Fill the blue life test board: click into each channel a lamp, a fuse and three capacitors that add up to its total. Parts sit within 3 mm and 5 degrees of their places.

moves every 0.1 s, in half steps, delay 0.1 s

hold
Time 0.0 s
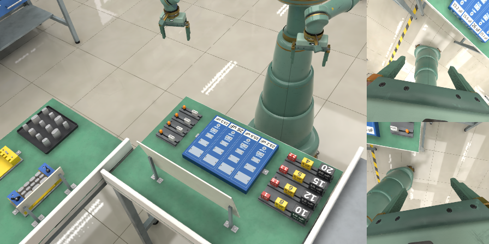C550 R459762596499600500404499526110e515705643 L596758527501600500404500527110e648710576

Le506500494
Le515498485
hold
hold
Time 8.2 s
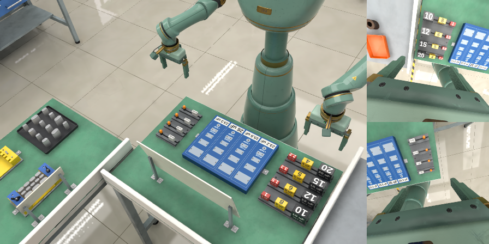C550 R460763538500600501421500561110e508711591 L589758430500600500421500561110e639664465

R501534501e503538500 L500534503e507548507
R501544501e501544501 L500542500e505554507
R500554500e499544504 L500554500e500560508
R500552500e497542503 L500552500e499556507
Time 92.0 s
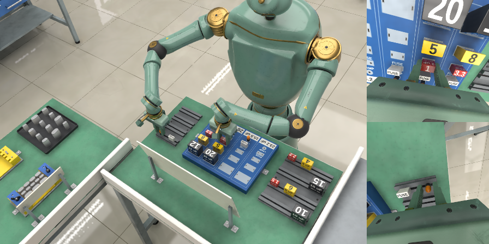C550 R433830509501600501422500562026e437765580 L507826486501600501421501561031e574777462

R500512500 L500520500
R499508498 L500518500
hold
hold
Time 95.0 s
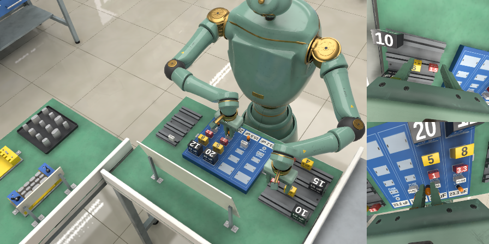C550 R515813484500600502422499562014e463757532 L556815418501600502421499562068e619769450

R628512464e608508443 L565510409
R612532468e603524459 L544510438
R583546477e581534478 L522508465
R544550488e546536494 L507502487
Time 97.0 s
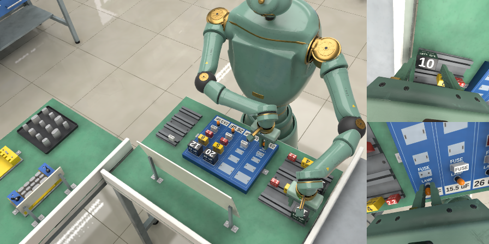C550 R547824475501600502422499563014e492764519 L571818397501600501421500562068e619769449

R501508502 L503510501
R501510502 L503508501
R501510502 L503510501
R500508500 L501510502
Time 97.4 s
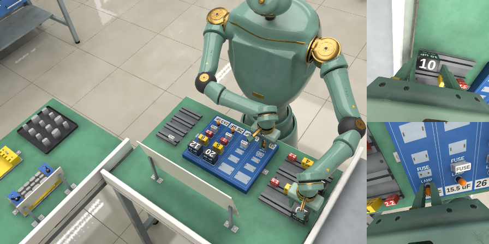C550 R547826475501600502422499563014e492765519 L572821397501600501421500562068e620770450

R500510500 L499510503
R500510500 L500510500
R500510500 L500510500
R500512500 L500510500
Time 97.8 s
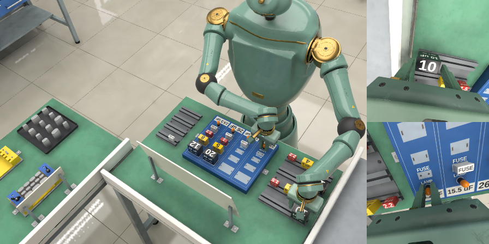C550 R548828475501600502422499563014e492766519 L572823397501600501421500562068e619771450

R500516500 L500510500
R500522500 L500512500
R500524500 L500512500
R500524500
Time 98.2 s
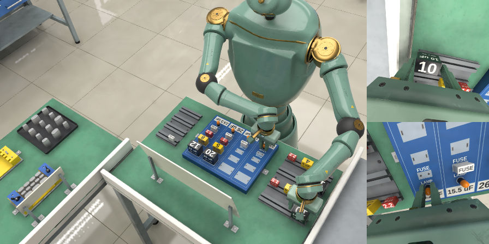C550 R548828475501600502422499563014e493766519 L572825397501600501421500561068e619772450

hold
hold
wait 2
L502502495
hold
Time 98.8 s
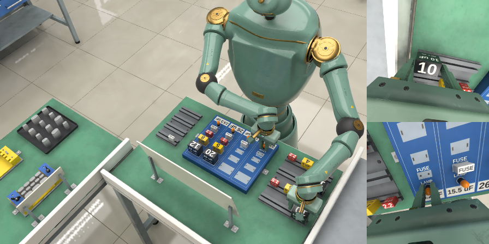C550 R548828475501600502422499563014e493766519 L572826398501600501421500562068e619772451

L502502495
hold
hold
R500512500 L499500498502500499460
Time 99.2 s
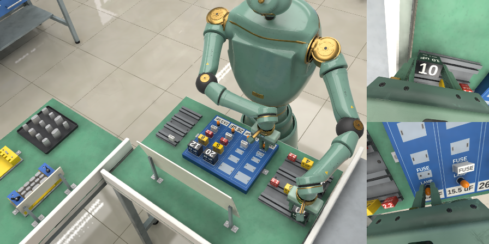C550 R548828475501600502422499563014e493766519 L572826397501600501421500562068e619772451

R501504502500500500512 L499500498502500499460
R501502502 L500500500500500500460
L501500502498500501490
L501500502500500500490
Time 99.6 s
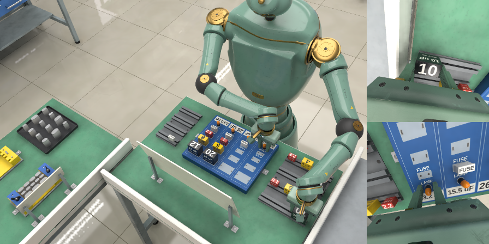C550 R548829475501600502422499563026e492766519 L572826397501600502421500561056e619772450

R500494500 L500498500500500500490
R500480500 L500488500
R499460503 L499474503
R491432505 L485466515
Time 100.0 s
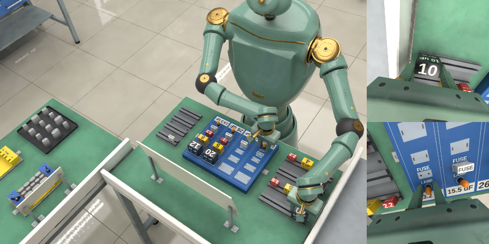C550 R548827475501600502422499563026e492765519 L572826397501600502421500561056e619772450

R481416508 L467464531
R458434511 L445472550
R432466518e438484519 L429482562
R403490522500498500500e418502537 L421490569
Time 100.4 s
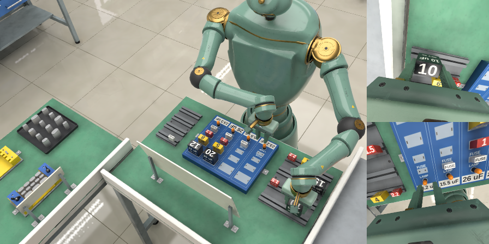C550 R543813476501600502422500563026e486755519 L565819402501600501421500561056e619770450

R382502526e405508550 L418492573502500499500
R375506530e404510562 L420492572
R372508532501500502515e409510568 L418496573
R373508529e418508573 L420496572
